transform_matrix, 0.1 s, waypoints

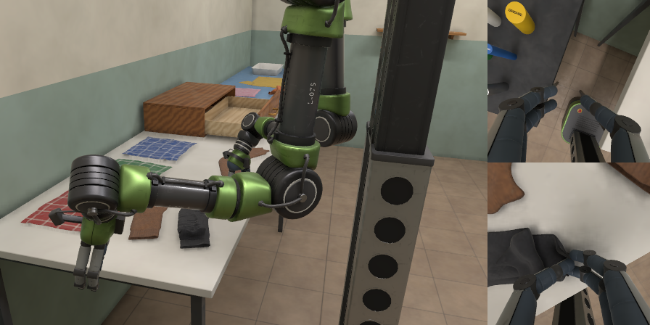R 322 -324 18, 1 1 -100, -54 -84 -1, 0, tips 0 -1 139, 12 10 144, -12 3 142. L 433 373 150, 20 6 -98, 26 -97 0, 34, tips 0 26 145, 12 -25 147, -12 -25 147. Base. Camera 21 938 642, 20 -91 -37, -97 -23 3
right matrix: 0.838 -0.545 0.005 0.322 -0.545 -0.838 0.013 -0.324 -0.003 -0.014 -1.000 0.018; gripper: 0.000; thumb: 0.000 -0.001 0.139; index: 0.012 0.010 0.144; middle: -0.012 0.003 0.142
left matrix: 0.944 0.259 0.203 0.433 0.253 -0.966 0.056 0.373 0.211 -0.001 -0.978 0.150; gripper: 0.034; thumb: 0.000 0.026 0.145; index: 0.012 -0.025 0.147; middle: -0.012 -0.025 0.147
base: 0.000 0.000 0.000

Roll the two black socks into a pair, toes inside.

right matrix: 0.838 -0.543 -0.048 0.325 -0.545 -0.836 -0.065 -0.321 -0.005 0.081 -0.997 0.018; thumb: 0.000 0.015 0.129; index: 0.012 -0.010 0.135; middle: -0.012 -0.010 0.136
left matrix: 0.944 0.259 0.207 0.433 0.253 -0.966 0.055 0.374 0.214 0.001 -0.977 0.150
